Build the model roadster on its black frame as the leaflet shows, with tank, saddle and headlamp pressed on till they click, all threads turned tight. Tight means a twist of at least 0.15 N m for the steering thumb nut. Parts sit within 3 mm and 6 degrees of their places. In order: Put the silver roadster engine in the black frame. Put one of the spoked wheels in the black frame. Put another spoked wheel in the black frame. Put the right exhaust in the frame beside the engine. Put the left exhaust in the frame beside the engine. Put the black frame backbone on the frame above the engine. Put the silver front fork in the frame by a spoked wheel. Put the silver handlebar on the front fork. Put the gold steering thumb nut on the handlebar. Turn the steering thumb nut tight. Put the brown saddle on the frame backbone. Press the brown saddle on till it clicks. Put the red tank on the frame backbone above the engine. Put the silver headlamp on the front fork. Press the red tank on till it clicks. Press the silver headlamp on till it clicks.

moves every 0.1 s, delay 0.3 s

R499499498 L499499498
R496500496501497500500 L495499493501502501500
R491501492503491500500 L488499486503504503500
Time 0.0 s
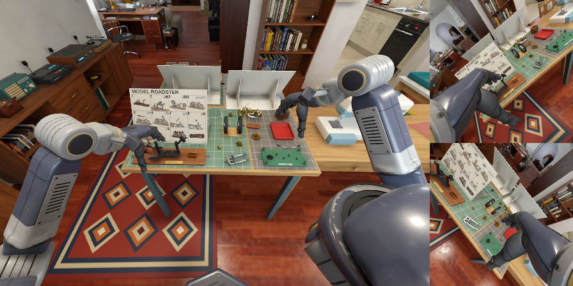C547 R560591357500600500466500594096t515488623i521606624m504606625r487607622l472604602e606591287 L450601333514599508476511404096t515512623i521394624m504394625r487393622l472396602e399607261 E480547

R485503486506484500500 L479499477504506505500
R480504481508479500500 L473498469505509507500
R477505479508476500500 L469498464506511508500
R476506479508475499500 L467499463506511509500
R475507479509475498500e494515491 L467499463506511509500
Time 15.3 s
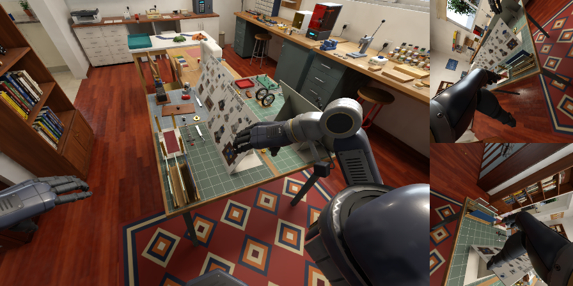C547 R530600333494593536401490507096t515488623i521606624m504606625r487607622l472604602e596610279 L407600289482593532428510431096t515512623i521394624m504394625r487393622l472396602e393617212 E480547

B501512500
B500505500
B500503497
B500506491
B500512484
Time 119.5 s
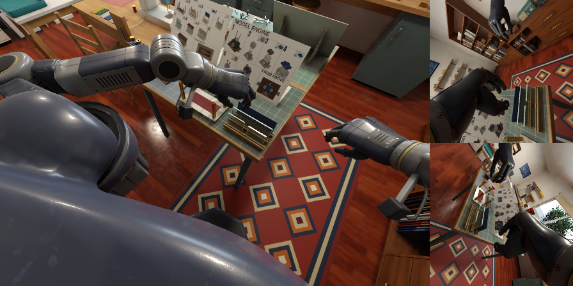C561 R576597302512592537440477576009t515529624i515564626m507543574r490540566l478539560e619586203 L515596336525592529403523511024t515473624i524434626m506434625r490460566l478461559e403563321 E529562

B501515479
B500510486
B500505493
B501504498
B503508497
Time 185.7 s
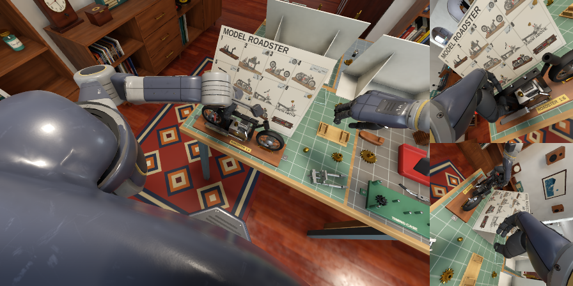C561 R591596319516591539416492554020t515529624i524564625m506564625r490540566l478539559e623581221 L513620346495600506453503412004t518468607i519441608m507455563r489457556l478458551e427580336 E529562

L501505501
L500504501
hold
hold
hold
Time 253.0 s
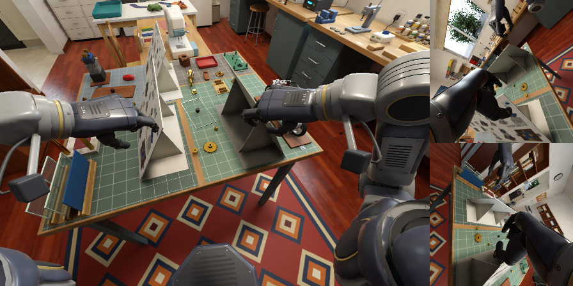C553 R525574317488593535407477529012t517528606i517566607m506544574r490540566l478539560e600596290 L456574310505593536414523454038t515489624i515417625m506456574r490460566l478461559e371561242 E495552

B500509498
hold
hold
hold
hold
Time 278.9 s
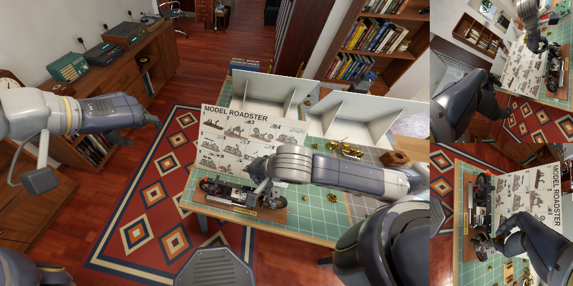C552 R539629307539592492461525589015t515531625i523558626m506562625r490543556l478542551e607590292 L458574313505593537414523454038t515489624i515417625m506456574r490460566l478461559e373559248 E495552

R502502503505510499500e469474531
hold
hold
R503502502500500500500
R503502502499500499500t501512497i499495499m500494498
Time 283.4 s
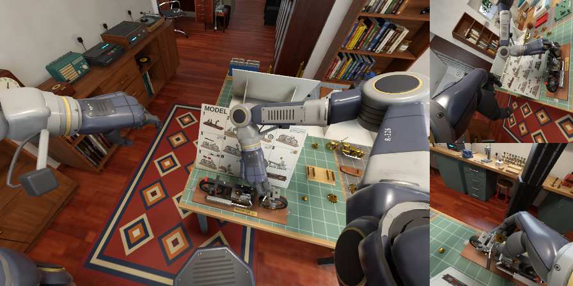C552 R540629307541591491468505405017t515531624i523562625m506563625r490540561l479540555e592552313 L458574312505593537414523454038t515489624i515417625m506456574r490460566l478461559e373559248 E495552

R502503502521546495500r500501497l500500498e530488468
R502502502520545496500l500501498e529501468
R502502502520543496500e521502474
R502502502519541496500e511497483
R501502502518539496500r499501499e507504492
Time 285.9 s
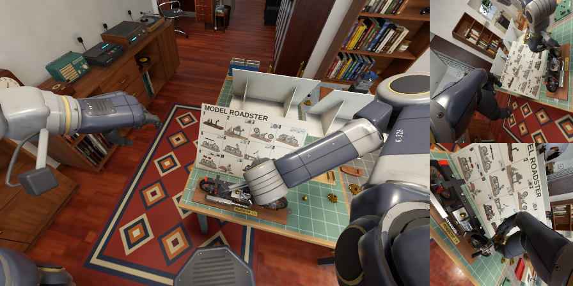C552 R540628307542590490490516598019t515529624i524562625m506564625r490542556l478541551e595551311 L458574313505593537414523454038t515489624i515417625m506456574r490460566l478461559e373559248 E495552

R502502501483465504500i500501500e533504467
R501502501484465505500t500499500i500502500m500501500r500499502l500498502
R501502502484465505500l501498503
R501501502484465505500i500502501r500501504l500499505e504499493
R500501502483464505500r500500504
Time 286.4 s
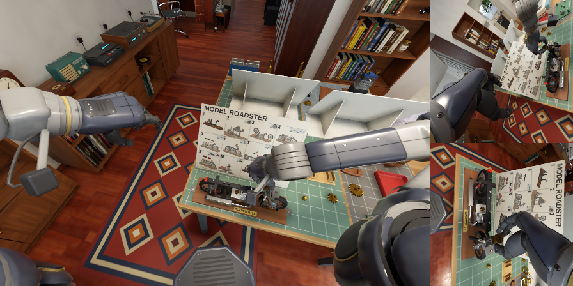C552 R540629307543590490436538567025t514526624i524566625m506567625r490541556l478541551e612546293 L458574313505593537414523454038t515489624i515417625m506456574r490460566l478461559e372559248 E495552

R501502502482461505500l500499503
R502502502481458505500r500500502l501499503
R502501502480455505500r500500502
R501501502479453505500r500500502
R500502501478453505500r500500502l500500501e466515537
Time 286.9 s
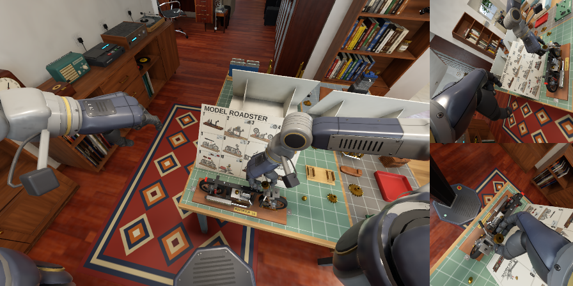C552 R540629307542590491409541496027t514526624i524568626m506568625r490541562l478539557e613553293 L458574313505593537414523454038t515489624i515417625m506456574r490460566l478461559e373559248 E495552

R501502501478453505500r500500502e460507537
R501502502479453505500e457505535
R501502502479453505500e454502532
R501502501481459504500r500499501e455490527
R501502501485467503500e456478522
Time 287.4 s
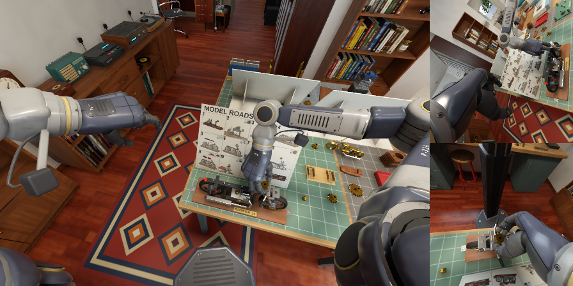C552 R540629307541591490449514415027t514526624i524568626m506568625r490541565l479538559e596561310 L458574312505593537414523454038t515489624i515417625m506456574r490460566l478461559e373559247 E495552

R501502502491480502500e470481513
hold
hold
hold
Rt501502500i499496500m500498500
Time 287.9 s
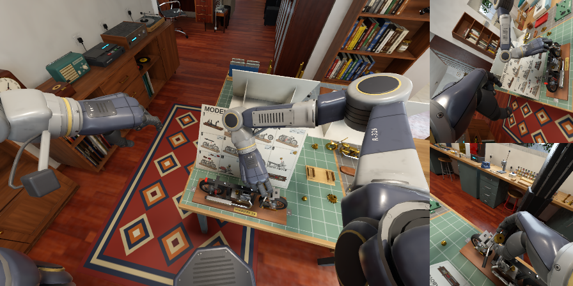C552 R540629307541591490505487401027t514526624i524568626m506568625r490540566l479538559e580556319 L458574312505593537414523454038t515489624i515417625m506456574r490460566l478461559e373559247 E495552

Rt501505500i499494500m500495500
Ri500494500
Rt500504500i500494500m500495500
Rt500501500i500498500m500499500
Rt500508498i499495498m500496498r500500499l500501499
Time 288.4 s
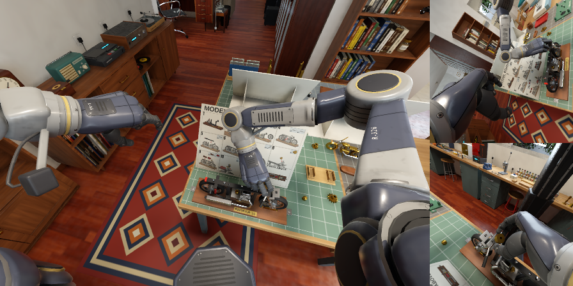C552 R540629307541591490505487401021t515529624i524564626m506565625r490540566l479538559e580556319 L458574312505593537414523454038t515489624i515417625m506456574r490460566l478461559e373559247 E495552

Rt501516495i498492497m500493497r500500497l501501498
Rt502519493i498490496m500491496l501501497
Rt502518494r500500497
R501501501505510499500t502518494i499489496m500490496r500500497l500500498
R501501500510523497500r500500497l500500498
R501502501515534496500i498490497r500500497l500500498e526484486
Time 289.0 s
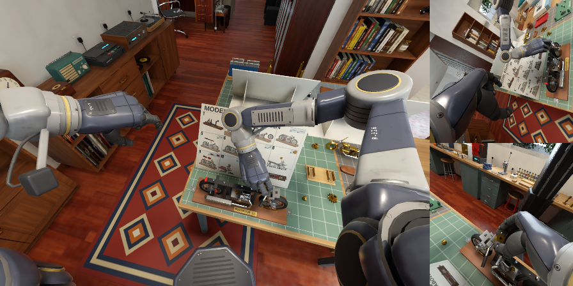C552 R540629307541591490505487401016t515532624i524561625m506564625r490540563l479540557e580556319 L458574312505593537414523454038t515489624i515417625m506456574r490460566l478461559e373559247 E495552

R501502501519541496500m499490496r500500497l500501498
R502502501521545496500e532474475
R501502502521546496500r500501498l500501498
R501502502520546495500e531479469
R501502502520546495500e534498467
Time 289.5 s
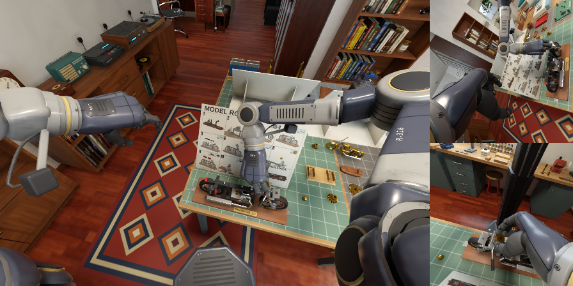C552 R540629307541591491451514414016t515531624i524561625m506563625r490540559l479540553e596548310 L458574312505593537414523454038t515489624i515417625m506456574r490460566l478461559e373559247 E495552

R501502502520544496500r500501499l500501499e531506468
R502502502520543496500e519501475
R502502502519541496500e511499483
R501502502517538496500r499501499e506503493
R501502502517537496500e497503505
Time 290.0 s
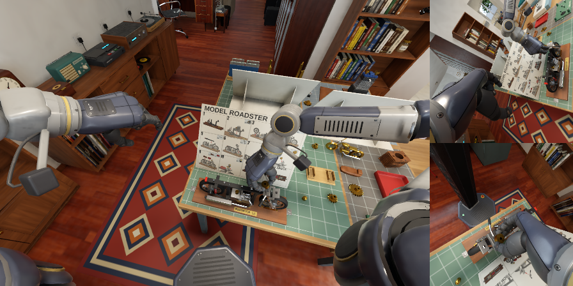C552 R540629307542590490410539482016t515531624i524561625m506563625r490541557l478541552e610546295 L458574313505593537414523454038t515489624i515417625m506456574r490460566l478461559e373559248 E495552

R502502502517537496500
R502502502517537496500
R502502503517539496500
R501502503518541496500
R502501503518540496500e446523552
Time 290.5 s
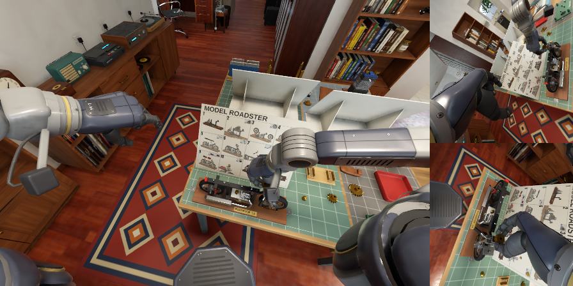C552 R540629307542590490433538564016t515531624i524561625m506563625r490542556l478542551e612549294 L458574313505593537414523454038t515489624i515417625m506456574r490460566l478461559e373559248 E495552

R502501502516535496500e438510548
R501502502512525496500e445498539
R501501502506512497500
R502501502
hold
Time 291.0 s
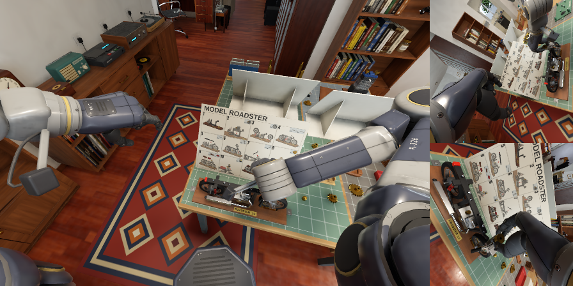C552 R540629307541591490495514599016t515531624i524561625m506563625r490542556l478542551e591556314 L458574313505593536414523454038t515489624i515417625m506456574r490460566l478461559e373559247 E495552

hold
hold
R502502503499499500500t501515495i499492497m500492497r500501499
R502503503498496501500t500506499i500497499m500497499r500501500
R502502503495490502500t500499500i500501500m500501500r500499500
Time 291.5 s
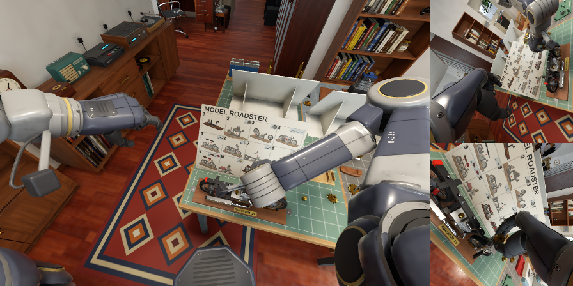C552 R540630307541591490501510599016t515531624i524561625m506563625r490542556l478542551e589556315 L458575312505593537414523454038t515489624i515417625m506456574r490460566l478461559e373559248 E495552

R502502503491483502500t500498500i500502500m500502500r500499500
R502502502487472503500t500498500i499504500m500504500
R502502501483462505500t499498500i500504500m500504500
R502502501482461505500t499498499e535486462
R501502501483464505500i500502500r500500501e526494469
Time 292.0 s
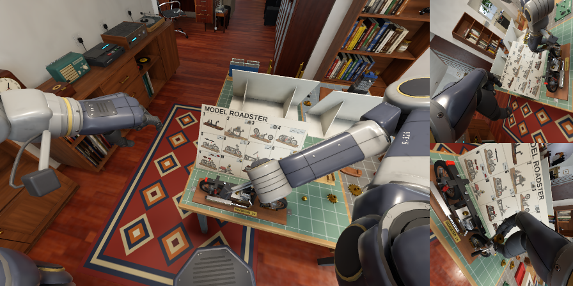C552 R540630307542590489481521596021t516528624i524562625m506564625r490542556l478542551e600550307 L458575313505593537414523454038t515489624i515417625m506456574r490460566l478461559e373559248 E495552

R500501502484465505500t500499500i500503500r500499502l500499501e517503478
R500501503484466505500e513510486
R501502502484466505500r500498503l500500503
R501502502484465504500r500500505l500499504
R501501502482461504500r500500504l501499503
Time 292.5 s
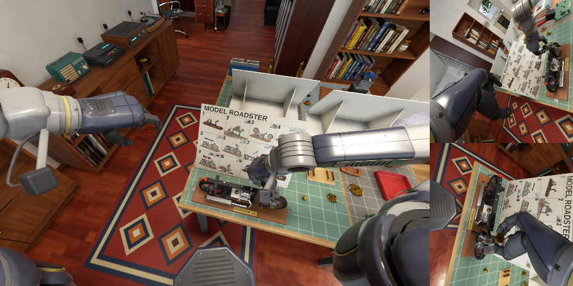C552 R540629307542590490424541551027t515526624i524568625m506568625r490541557l478541552e614549290 L458574313505593537414523454038t515489624i515417625m506456574r490460566l478461559e372559248 E495552

R501501502481458505500r500499503l501498504
R501502502480455506500r500500502
R501502501479453505500r500500502l501499503
R501501501478453505500r500500502e464509538
R501502502478453505500r500500502e458503538
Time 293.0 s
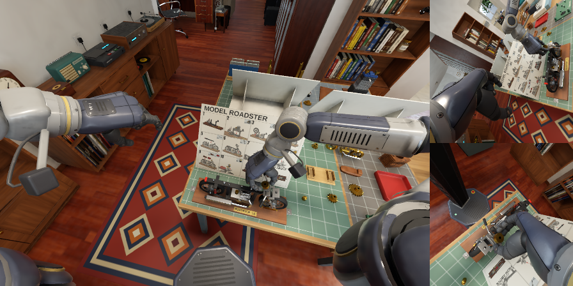C552 R540629307542590490411538474028t515526624i524569626m506568625r490539563l478539557e611558297 L458574313505593537414523454038t515489624i515417625m506456574r490460566l478461559e372559248 E495552

R501502502479453505500l500500501
R501502501480454505500e456500530
R501502501482460504500e455484526
R502501502486469503500e460478520
R501501502492483502500e475485511
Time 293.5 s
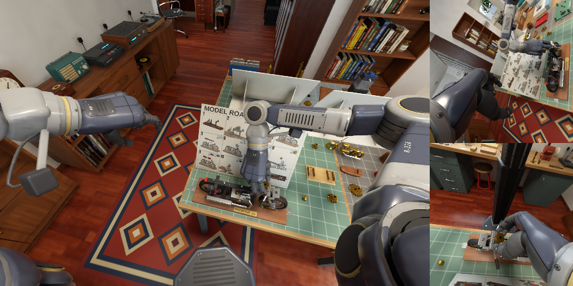C552 R540629307541591490460508409028t515526624i524569626m506568625r490540566l479539559e595563311 L458574312505593537414523454038t515489624i515417625m506456574r490460566l478461559e373559247 E495552

hold
hold
hold
Rt500503500i500495500m500496500
Rt500504500m500495500
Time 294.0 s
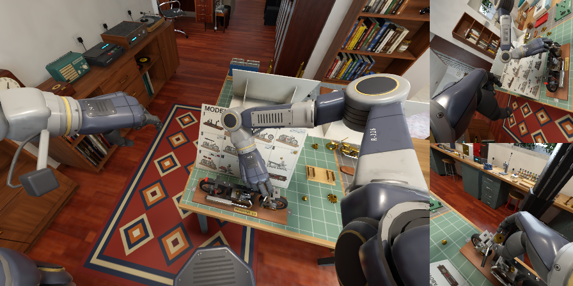C552 R540629307541591490506487401028t515526624i524569626m506568625r490540566l479539560e581557319 L458574312505593537414523454038t515489624i515417625m506456574r490460566l478461559e373559247 E495552

R501502501i500494500
Rt499504500i500494500m500501500
Ri500494500m500501500
R501502502t499500500i500499500m500499500
Rt501507498i499496498m500495498r500501499l500500499
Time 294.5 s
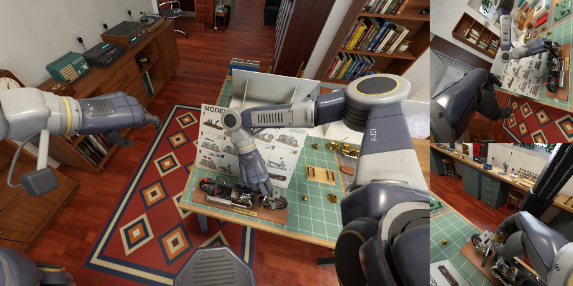C552 R540629307541591490506487401020t516529624i524563626m506564625r490540566l479539560e581557319 L458574312505593537414523454038t515489624i515417625m506456574r490460566l478461559e373559247 E495552

Rt502514496i498492497m500491497r500500497l501500497
R501502502501502500500t502519493i498490496m500490496
R501502501505512499500t502518494r500500497l501501497e506491497
R501502501511525497500t501515495m499492497r500500497l501500497
R501501501516536496500t501512497i499493498m499493498
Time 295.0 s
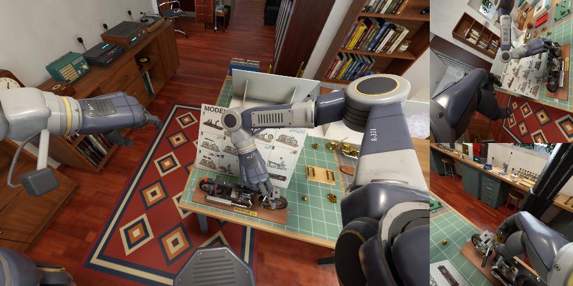C552 R540629307541591490504488401016t515531624i524561625m507563625r490540563l479539557e581557319 L458574312505593537414523454038t515489624i515417625m506456574r490460566l478461559e373559247 E495552

R501502501519543496500r500500497l500500498e533480479
R501502502521545496500l500500498
R501502502521546495500t502514496i498492498r500501497e529472472
R501502502521546495500t502515495i498491497m500491497l500501498e529478469
R501502502520546495500t502517494e530492468
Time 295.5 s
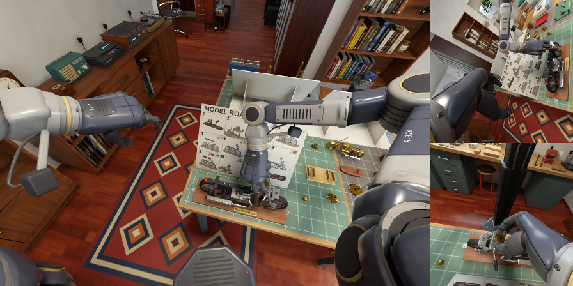C552 R540630307541591490441519421016t515531624i524561625m506564625r490540559l479539554e597550309 L458574312505593537414523454038t515489624i515417625m506456574r490460566l478461559e372559247 E495552

R501502503520544496500t502518493i498490496m500490496r499501499e527500470
R502502502520542496500t502518494l500501499e520502475
R502502502518540496500r500501499e510498485
R501502502517538496500e507506494
R501502503517538496500e501511504
